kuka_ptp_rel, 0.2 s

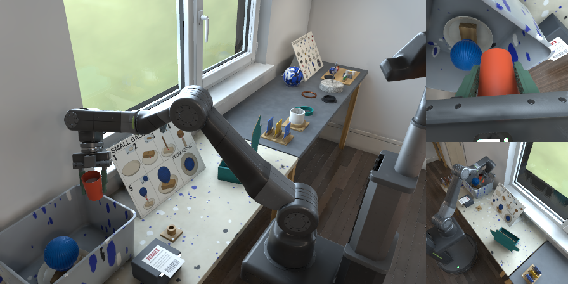R joints -21 55 41 27 95 70, 641 268 245, -32 37 -87, -76 -65 0, 52. Torso joints 426. Base. Camera -146 806 976, 46 -72 -52, -84 -55 2

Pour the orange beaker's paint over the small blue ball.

PTP_REL {A1 -4.53, A2 1.40, A3 -3.07, A4 -6.60, A5 -2.42, A6 4.00}
GRIP(48.1)
